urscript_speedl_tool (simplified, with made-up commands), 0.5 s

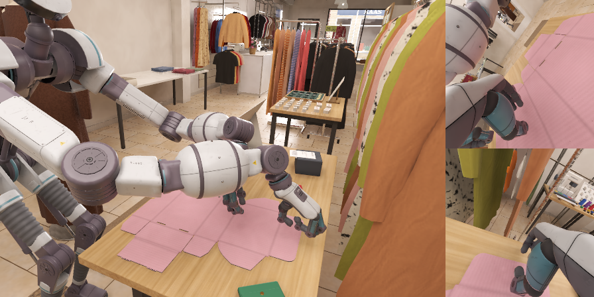R 246 543 684, 0 99 16, 82 9 -56, 21, tips 24 29 133, 25 87 135, 8 54 93. L 72 521 779, 31 94 -13, 38 0 92, 37, tips 21 -29 153, 30 -86 154, 6 -87 154. Base. Camera 581, 1 38 92, 100 -4 0

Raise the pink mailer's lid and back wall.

right: speedl(in_tool([-0.011, 0.005, 0.082, 0.00, 0.00, 0.00]), a=5)
right: rq_move(210)
right: set_thumb([0.000, 0.000, 0.000])
right: set_index([0.000, 0.000, 0.000])
right: set_middle([0.000, 0.000, 0.000])
left: speedl(in_tool([0.016, -0.001, 0.049, 0.00, 0.00, 0.00]), a=5)
left: rq_move(175)
left: set_thumb([0.000, 0.000, 0.000])
left: set_index([0.000, 0.000, 0.000])
left: set_middle([0.000, 0.000, 0.000])
set_base([0.000, 0.000, 0.000])
